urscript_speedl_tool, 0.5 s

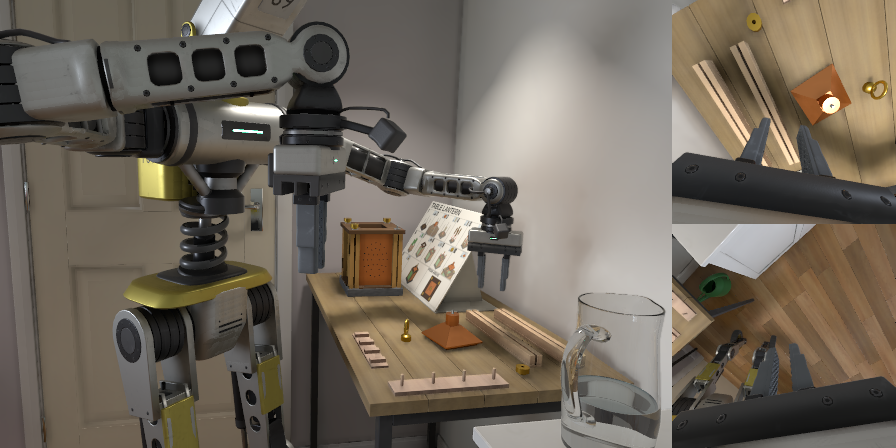R -24 112 504, 0 100 0, -24 0 -97, 16. L 356 279 1037, -1 100 0, -91 -1 42, 36. Base. Camera 1199, 0 14 99, 100 -2 0

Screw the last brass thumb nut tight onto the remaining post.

speedl(in_tool([0.000, 0.000, 0.000, 0.00, 0.00, 0.00]), a=5) # right
rq_move(219) # right
speedl(in_tool([0.149, -0.092, 0.104, 0.00, -0.01, -0.71]), a=5) # left
rq_move(172) # left
set_base([0.000, 0.000, 0.000])
